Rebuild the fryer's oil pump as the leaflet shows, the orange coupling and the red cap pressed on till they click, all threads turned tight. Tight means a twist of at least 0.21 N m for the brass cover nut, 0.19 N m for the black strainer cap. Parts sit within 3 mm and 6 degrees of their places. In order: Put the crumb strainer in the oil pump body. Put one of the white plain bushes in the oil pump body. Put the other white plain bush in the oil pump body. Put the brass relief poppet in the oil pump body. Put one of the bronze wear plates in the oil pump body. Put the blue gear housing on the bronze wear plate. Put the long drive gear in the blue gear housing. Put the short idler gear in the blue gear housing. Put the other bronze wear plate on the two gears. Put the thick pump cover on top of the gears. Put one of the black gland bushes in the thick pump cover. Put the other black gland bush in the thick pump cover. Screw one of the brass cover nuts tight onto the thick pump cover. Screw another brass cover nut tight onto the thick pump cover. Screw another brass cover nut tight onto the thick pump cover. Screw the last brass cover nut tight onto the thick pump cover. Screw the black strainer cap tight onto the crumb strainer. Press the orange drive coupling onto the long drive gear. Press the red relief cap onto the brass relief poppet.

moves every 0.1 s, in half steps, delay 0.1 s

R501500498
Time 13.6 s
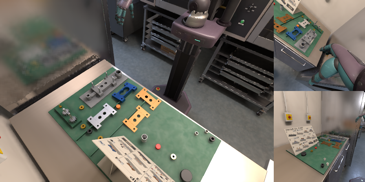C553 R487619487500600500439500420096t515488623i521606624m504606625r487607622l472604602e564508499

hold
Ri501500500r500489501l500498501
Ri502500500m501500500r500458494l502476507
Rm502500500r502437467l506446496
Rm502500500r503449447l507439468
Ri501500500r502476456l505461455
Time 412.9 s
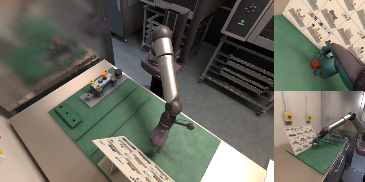C553 R532693309500600500449500414036t515521624i523572625m507572625r490540566l479539559e532601412

R500518503t500504500i500495500m500495500
Rt500504500i500495500m500495500
Rt500504500i500495500m500495500
R499498502t500504500i500495500m500495500
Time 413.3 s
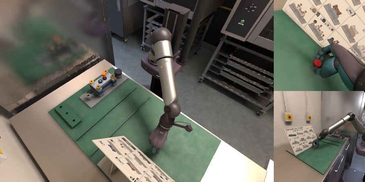C553 R532697309500600500449500414025t515525624i523565625m507566625r490540566l479539559e532602411

Rt500499500i500499500m500498500
Rt500504499i500498499
Rt501510498i500497499m499498499r500500497l500501498
R495490506t501513497i499495498m499496498l501500497
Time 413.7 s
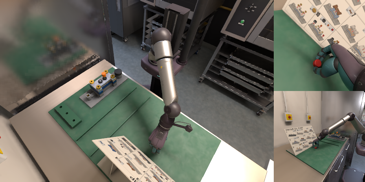C553 R532697308500600500449500414023t515525624i524564625m507564626r490540566l479539559e532602411

R489478511r500500497l501500497
R469464527t501511497i499493498m500494497r500500497l501501498
R442456546m500494498r500500497l501500498
R415454566r500500497l500500498
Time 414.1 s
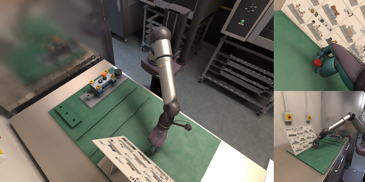C553 R530693311500600500449500414021t515528624i524564625m506564625r490540562l479540556e530599415

R395456578r500500497l500500498
R383458587
R379460592r500501497l500501498
R377462595
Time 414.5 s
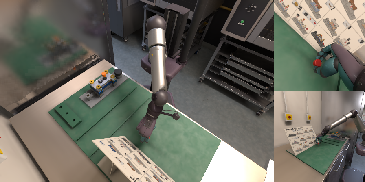C553 R513687322500600500449500414021t515527624i524563625m506563625r490540559l479540554e523591428

R376464596e453470585
R374468595r499501499l500501499e451476584
R374470595
R374470595
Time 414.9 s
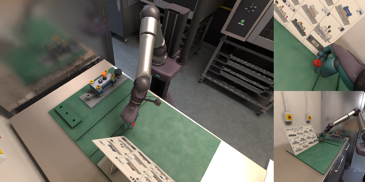C553 R492681337500600500449500414021t515527624i524563625m506563625r490541557l478541552e515587441

R374472595r500501499l500501499
R373474597
R371476596
R371478596
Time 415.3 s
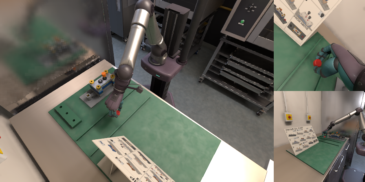C553 R472677352500600500449500414021t515527624i524563625m506563625r490542556l478542551e509585453

R373482597e447514573
R373484597
R373490597
R374498595
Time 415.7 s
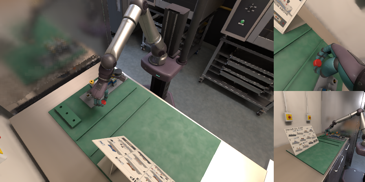C553 R451674367500600500449500414021t515527624i524563625m506563625r490542556l478542551e501588465

R381506590
R398518578
R424532560
R452532539
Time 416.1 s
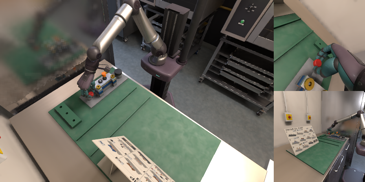C553 R432676380500600500449500414021t515527624i524563625m506563625r490542556l478542551e492593473

R477524520
hold
hold
hold
